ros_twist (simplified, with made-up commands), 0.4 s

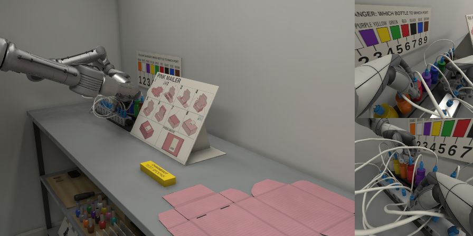R 722 160 904, -22 50 -84, 91 40 -1, 0, tips 18 40 122, 19 61 123, 7 48 68, -11 46 60. L 812 251 965, -16 -49 -86, -91 41 -6, 0, tips 18 -39 122, 19 -61 123, 7 -49 68, -11 -46 60. Base. Camera 23 -1445 1361, 53 80 -28, 83 -56 -1

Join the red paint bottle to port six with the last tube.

right_twist: {linear: {x: 0.000, y: 0.000, z: 0.004}, angular: {x: 0.00, y: 0.00, z: 0.00}}
right_gripper: {position: 0.000}
right_thumb: {thumb_x: 0.000, thumb_y: 0.000, thumb_z: 0.000}
right_index: {index_x: 0.000, index_y: 0.000, index_z: 0.000}
right_middle: {middle_x: 0.000, middle_y: 0.001, middle_z: -0.003}
right_ring: {ring_x: 0.000, ring_y: 0.000, ring_z: 0.000}
left_twist: {linear: {x: 0.000, y: 0.000, z: 0.002}, angular: {x: 0.00, y: 0.00, z: 0.00}}
left_gripper: {position: 0.000}
left_thumb: {thumb_x: 0.000, thumb_y: 0.000, thumb_z: 0.000}
left_index: {index_x: 0.000, index_y: 0.000, index_z: 0.000}
left_middle: {middle_x: 0.000, middle_y: 0.000, middle_z: 0.000}
left_ring: {ring_x: 0.000, ring_y: 0.000, ring_z: 0.000}
cmd_vel: {linear: {x: 0.000, y: 0.000}, angular: {z: 0.000}}
